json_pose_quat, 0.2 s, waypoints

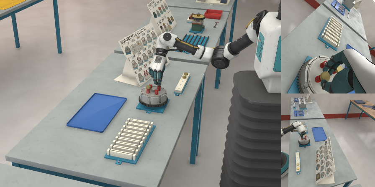R 488 -337 134, 0 0 -100, 32 95 0, 17, tips 15 30 124, 23 62 125, 6 62 125, -10 43 56, -22 42 51. Base. Camera 482 1543 1054, 5 -88 -47, -100 -6 1
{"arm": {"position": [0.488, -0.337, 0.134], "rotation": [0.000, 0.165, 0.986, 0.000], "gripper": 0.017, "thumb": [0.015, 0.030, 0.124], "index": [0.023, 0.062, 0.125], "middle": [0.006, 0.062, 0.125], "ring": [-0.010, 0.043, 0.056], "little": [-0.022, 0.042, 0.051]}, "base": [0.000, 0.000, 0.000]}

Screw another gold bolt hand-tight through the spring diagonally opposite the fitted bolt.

{"arm": {"position": [0.488, -0.338, 0.131], "gripper": 0.002, "thumb": [0.016, 0.047, 0.118], "index": [0.022, 0.053, 0.122], "middle": [0.006, 0.054, 0.121], "ring": [-0.010, 0.042, 0.056], "little": [-0.021, 0.042, 0.051]}}
